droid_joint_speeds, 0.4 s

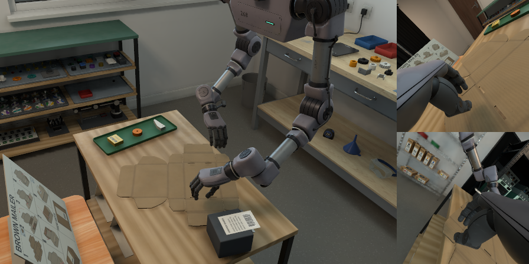R joints -36 0 88 -107 55 63, 163 -47 834, 12 32 -94, 32 88 34, 24, tips 15 27 125, 22 67 126, 5 66 125, -13 67 122, -32 68 109. L joints -7 8 73 -114 42 95, 420 143 836, 19 -15 -97, -68 69 -24, 24, tips 15 -27 125, 22 -66 125, 5 -66 125, -13 -67 122, -32 -68 109. Torso joints 624. Base. Camera 1105 878 1742, -56 -63 -54, -77 64 4

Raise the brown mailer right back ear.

[0.00, 0.00, 0.00, 0.00, 0.00, 0.00, 0.75, 0.000, 0.000, 0.000, 0.000, 0.000, 0.000, 0.000, 0.000, 0.000, 0.000, 0.000, 0.000, 0.000, 0.000, 0.000, 0.48, -0.22, -0.70, 0.38, -0.55, -0.20, 0.75, 0.000, 0.000, 0.000, 0.000, 0.000, 0.000, 0.000, 0.000, 0.000, 0.000, 0.000, 0.000, 0.000, 0.000, 0.000, 0.000, 0.000, 0.000, 0.000]
